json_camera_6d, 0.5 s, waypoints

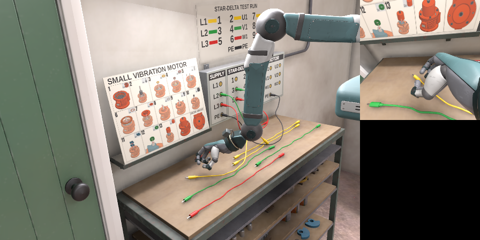R 77 179 1115, -55 83 -11, -47 -20 86, 12, tips 17 28 107, 17 67 108, 6 43 74. Camera 1472, -9 -94 -33
{"arm": {"position": [0.077, 0.179, 1.115], "rotation": [-0.692, -0.524, -0.496, -0.468, -0.196, 0.862], "gripper": 0.012, "thumb": [0.017, 0.028, 0.107], "index": [0.017, 0.067, 0.108], "middle": [0.006, 0.043, 0.074]}}

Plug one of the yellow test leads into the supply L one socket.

{"arm": {"position": [0.062, 0.208, 1.116], "rotation": [-0.649, -0.517, -0.559, -0.514, -0.244, 0.822], "gripper": 0.012, "thumb": [0.017, 0.028, 0.107], "index": [0.017, 0.066, 0.108], "middle": [0.006, 0.044, 0.074]}}
